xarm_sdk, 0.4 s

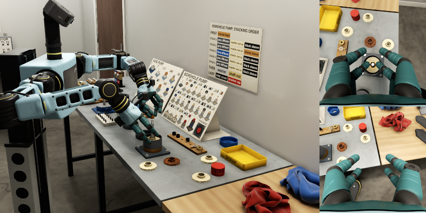R 476 -330 240, 60 22 -77, 34 -94 0, 56, tips 19 -36 131, 19 36 131, -19 36 131, -19 -36 131. L 469 33 194, 37 -53 -77, -82 -58 0, 27, tips 19 22 131, 19 -22 131, -19 -15 131, -19 15 131. Base. Camera 572 -1493 708, -5 95 -30, 100 5 0
right.set_servo_cartesian([476.3, -330.0, 240.0, -179.8, -39.9, 19.6])
right.set_gripper_position(430)
right.move_thumb(18.6, -36.5, 130.8)
right.move_index(18.6, 36.2, 131.1)
right.move_middle(-18.6, 36.0, 131.1)
right.move_ring(-18.6, -36.4, 131.1)
left.set_servo_cartesian([468.9, 32.8, 194.1, 179.7, -39.9, -54.6])
left.set_gripper_position(206)
left.move_thumb(18.6, 21.7, 131.3)
left.move_index(18.6, -21.5, 131.3)
left.move_middle(-18.6, -14.5, 130.9)
left.move_ring(-18.6, 15.3, 131.1)
base.move(0.0, 0.0, 0.0)

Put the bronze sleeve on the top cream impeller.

right.set_servo_cartesian([476.3, -330.0, 240.0, -179.9, -39.9, 19.7])
right.set_gripper_position(434)
right.move_thumb(18.6, -36.7, 130.8)
right.move_index(18.6, 36.9, 130.8)
right.move_middle(-18.6, 36.9, 130.9)
right.move_ring(-18.6, -36.1, 131.3)
left.set_servo_cartesian([469.1, 31.3, 164.3, 179.7, -39.9, -54.7])
left.set_gripper_position(209)
left.move_thumb(18.6, 21.9, 131.5)
left.move_index(18.6, -21.8, 131.4)
left.move_middle(-18.6, -0.2, 124.9)
left.move_ring(-18.6, 0.7, 126.1)
base.move(-0.1, 0.2, 0.0)
